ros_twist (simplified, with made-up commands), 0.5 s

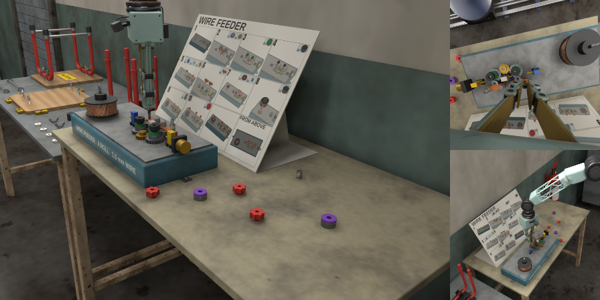R 862 416 974, -1 0 -100, 34 94 0, 13. Base. Camera 309 -644 1308, 57 73 -38, 79 -61 1

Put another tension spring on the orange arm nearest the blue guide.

twist: {linear: {x: -0.001, y: 0.000, z: -0.033}, angular: {x: 0.00, y: 0.00, z: 0.00}}
gripper: {position: 0.000}
cmd_vel: {linear: {x: 0.000, y: 0.000}, angular: {z: 0.000}}
